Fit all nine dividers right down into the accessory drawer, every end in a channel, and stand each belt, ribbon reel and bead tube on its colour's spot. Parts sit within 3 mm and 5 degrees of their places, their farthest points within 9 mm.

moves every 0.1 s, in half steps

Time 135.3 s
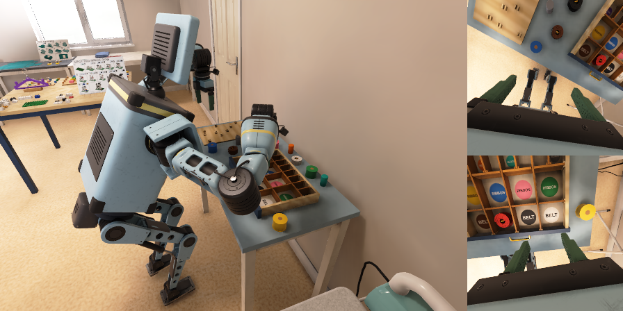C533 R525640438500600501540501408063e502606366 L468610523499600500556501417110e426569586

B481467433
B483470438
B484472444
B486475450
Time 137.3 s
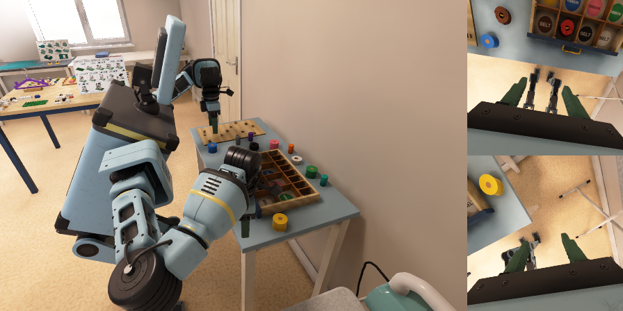C533 R507640372500600501509501400063e463606311 L478620486499600500528500404070e455577559

L485560588e449542577
L485560588500498500500
L485560588
L485560588
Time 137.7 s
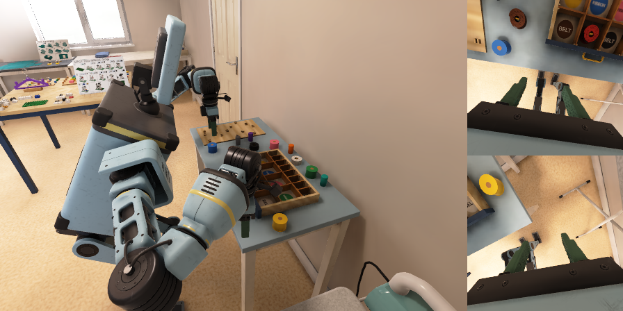C533 R507640372500600501509501400063e463606311 L475633505500600500528500404070e443588575

L485560586502498500500
L485560588
L485560588
L485560588e419538537
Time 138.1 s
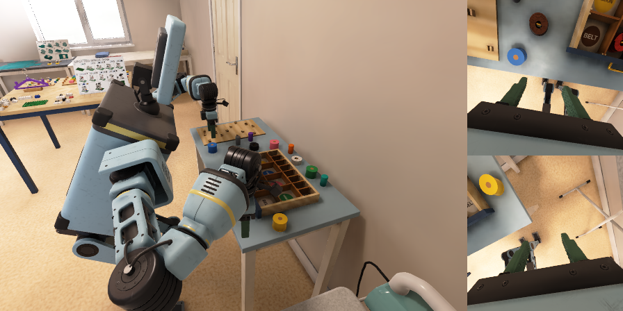C533 R507640372500600501509501400063e463606311 L472646524500600500529500404070e427599586

L487564586500498500500e418534531
L487566582e424532523
L487568572
L491568558
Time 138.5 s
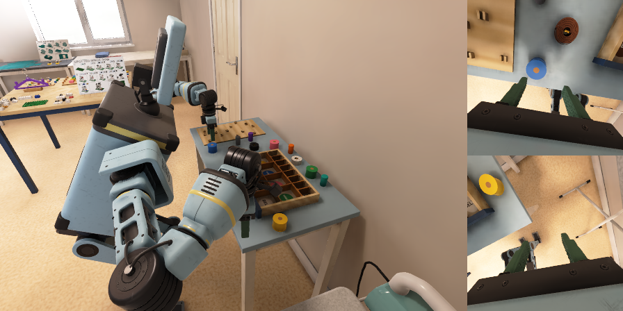C533 R507640372500600501509501400063e463607312 L469661541499600499530500405070e410606592

L495558536502498500500
L498542516
L500524506
L500510502
